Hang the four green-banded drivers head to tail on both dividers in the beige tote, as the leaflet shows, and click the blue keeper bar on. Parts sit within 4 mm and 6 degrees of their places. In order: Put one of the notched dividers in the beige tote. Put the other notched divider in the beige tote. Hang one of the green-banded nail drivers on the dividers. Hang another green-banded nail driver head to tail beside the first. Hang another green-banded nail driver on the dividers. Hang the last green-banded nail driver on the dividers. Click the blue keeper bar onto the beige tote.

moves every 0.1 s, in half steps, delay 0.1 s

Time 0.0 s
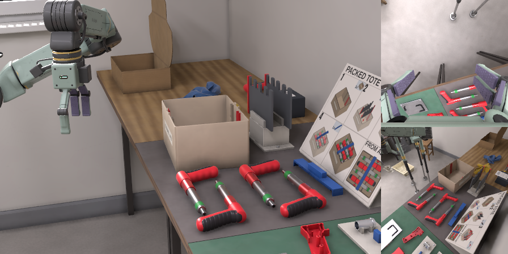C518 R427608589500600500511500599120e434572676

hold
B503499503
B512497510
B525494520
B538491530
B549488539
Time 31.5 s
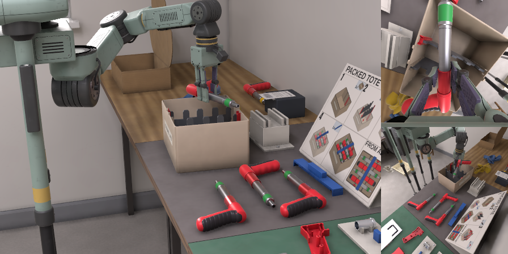C518 R509625709500600499420500440027e435584759

R526506615502484499500
R523508599502486499500
R517510569502490499500e486502504
R508510540502494499500e489492500
R505506517e490484498
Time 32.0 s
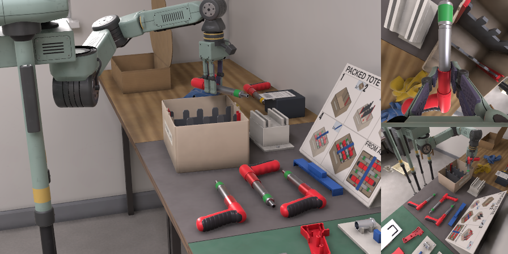C518 R514627732500600498428499431027e430586760

R503502507e492482497
Re494484496
hold
hold
hold
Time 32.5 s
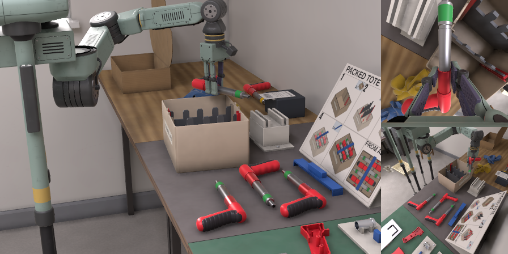C518 R515629735500600499428500430027e429583760

R500498500
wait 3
R500506500501498497500
R500514500
R498516501500498500500
R498516501500498500510
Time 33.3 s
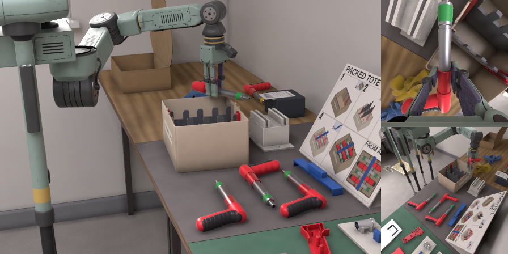C518 R515631735501600499429501430027e428584760

R500510500500498500505
R500502500500500500500
hold
R500500500500500500504
R500500500
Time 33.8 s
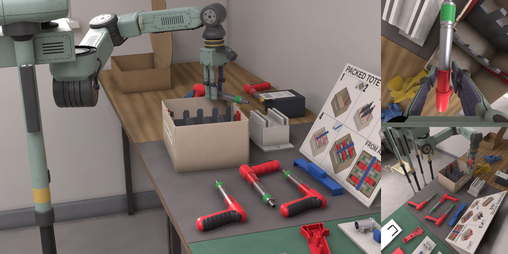C518 R515633735501600499429500429032e428585760

hold
hold
hold
hold
hold
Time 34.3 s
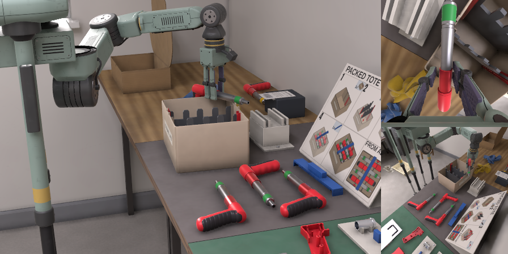C518 R515633735501600499430500429036e428585760

hold
hold
hold
hold
hold
R500498496501504502495
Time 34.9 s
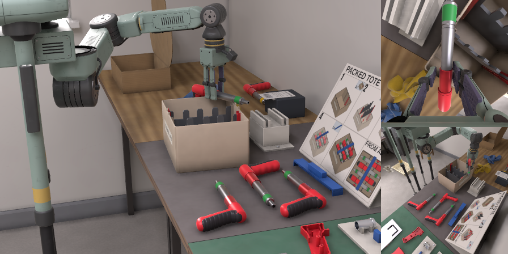C518 R515633735501600499430500429036e428585760

R501496491503508501464
hold
hold
hold
R500496500
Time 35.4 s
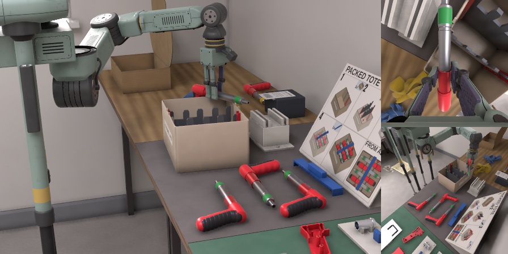C518 R515632734501600500427501432027e429584760

R500482500
R499460498500502500500
R492424492500504500500
R484396483500508500500
R465388463498520501500
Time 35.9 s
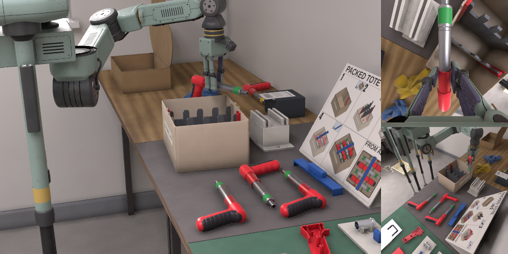C518 R514621733501600500426501433027e429581759

R447404442498530501500
R430434423499540503500
R418462409497548503500
R411484405497552503500
R416496412497548503500
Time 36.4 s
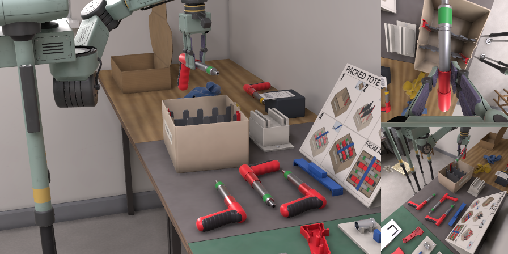C518 R497603715500600499408500462027e424573757

R444506439497534503500
R469512468497518503500
R487510484497508503500
R492506492498504501500
hold
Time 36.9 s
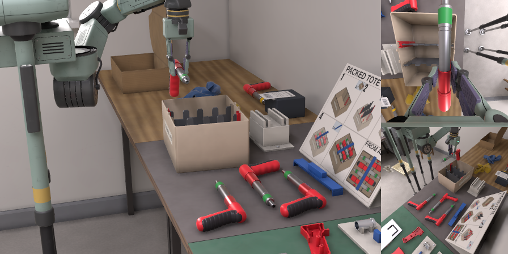C518 R487605703498600497402498483027e422575758

hold
hold
R499498498
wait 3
R500512500
R499530498
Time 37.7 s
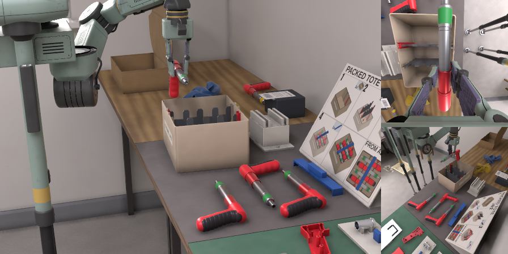C518 R486605703498600497401498483027e422576758

R500558500
R500580500e482516508
R500596500e474508505
R500594500e481514506
R500582500
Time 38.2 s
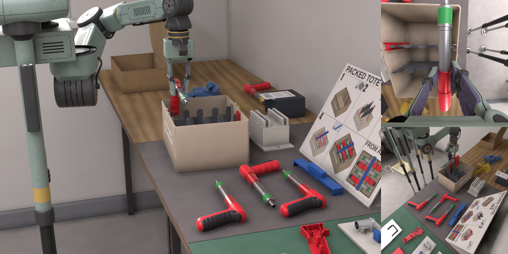C518 R486622702498600497401497483027e419580760

R500566500
R498544501
R498530501
R500520500
R499518498
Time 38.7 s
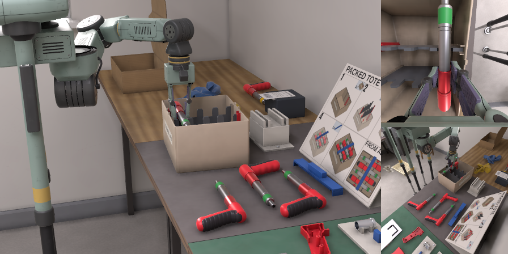C518 R486639703498600497401498483027e418586762

hold
R500500500
hold
hold
R500502500500500500510
R500502500500500500504
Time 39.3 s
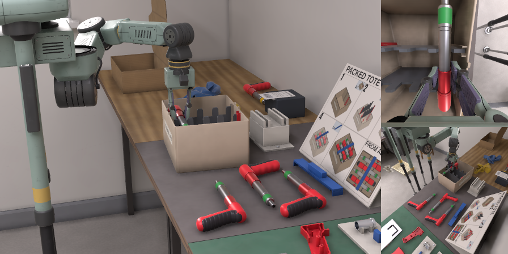C518 R486641702498600497401498483027e418588762

R500500500
hold
hold
hold
R500482500
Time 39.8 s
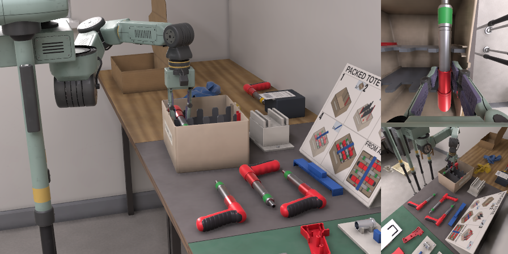C518 R486642702498600497401498483031e418588762

R500460500
R500426500
R501406493500500500503
R512422458
R525454417500500500505
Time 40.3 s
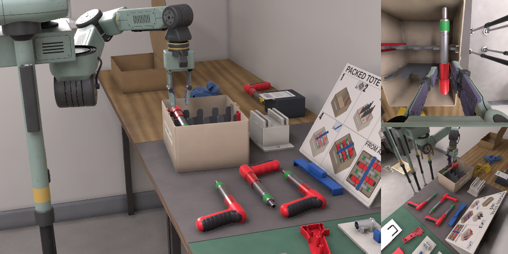C518 R487625701499600497402498483033e418582760

R537494388503500501500e609456466
R540516376502500499503e633482460
R541524372e650512453
R542526369499498498503e646514440
R542526371e642522426
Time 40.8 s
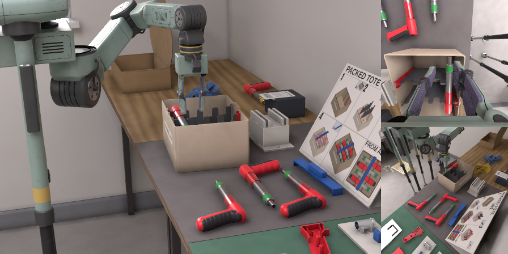C518 R496626671498600499402498483040e448574751

R541526372499498498503e630518414
R542528369499500498500e612502402
R542528369501500497504e597492391
R542528371e596522389
R542530375498498496503e586540391
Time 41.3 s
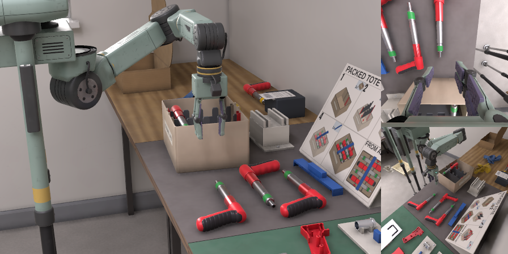C518 R507632636499600500402499482049e481575726

R537542384e568534395
R534556392e553530401
R526572419499500498500
R520584441
R511572469499500498500
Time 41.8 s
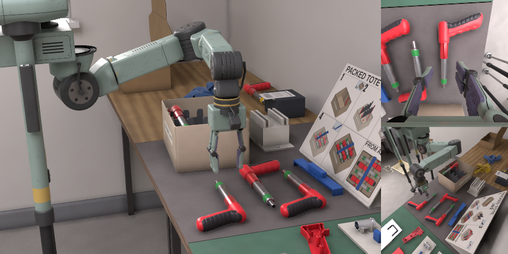C518 R516646610499600501402499481051e498584700

R505552487
R502528499
hold
hold
hold
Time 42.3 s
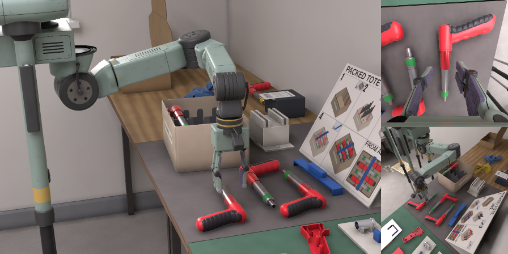C518 R517656607500600500402500481051e500589696

hold
R500516500500500500497
R498534501500500500493
R499546503
R501548502499500498493
R499540503
